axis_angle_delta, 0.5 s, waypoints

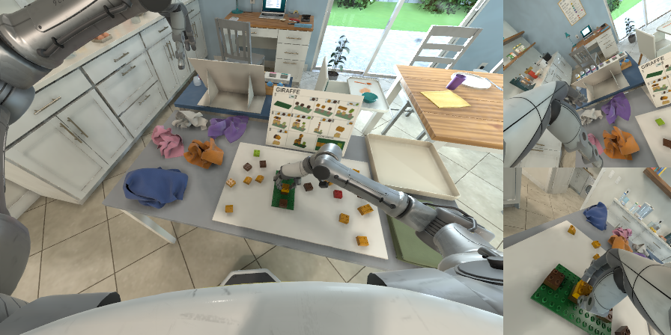R 505 -177 64, 0 0 -100, 25 97 0, 26, tips 15 31 133, 25 72 135, 7 72 135, -11 46 60. L 688 140 515, 0 0 -100, -100 0 0, 104, tips 9 10 133, 25 -112 135, 6 -113 135, -11 -113 131. Base. Camera 129 -5 724, 59 -4 -81, -6 -100 0

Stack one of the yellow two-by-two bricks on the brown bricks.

right position: 0.0 0.0 -1.0; gripper: 1.1; thumb: 0.1 2.8 -1.1; index: -0.2 -1.6 -0.5; middle: -0.1 -1.4 -0.6; ring: 0.0 0.0 0.0
left position: 0.0 0.0 0.0
base: 0.0 0.0 0.0
